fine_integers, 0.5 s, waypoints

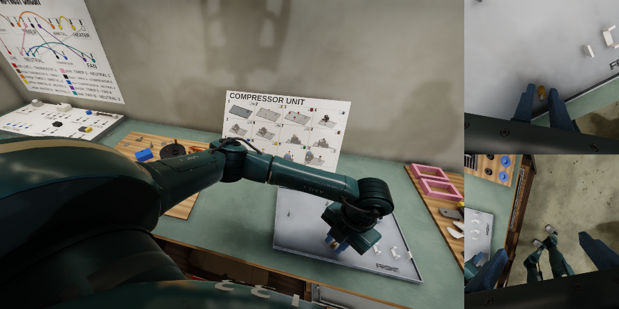R 368 -331 281, -1 0 -100, -57 -82 0, 110. L 449 -5 30, 1 0 -100, -31 -95 0, 22. Base. Head 41 41. Camera 93 55 553, 57 49 -66, 65 -76 0
36812,-33061,28085,29983,-9346,-92,11000,44921,-489,3004,31015,-4973,143,2182,0,0,0,7070,7204

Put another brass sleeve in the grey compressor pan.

36813,-33063,28084,29983,-9347,-93,11000,43920,2275,8475,31032,-4824,175,2182,-17,8,0,7063,7202
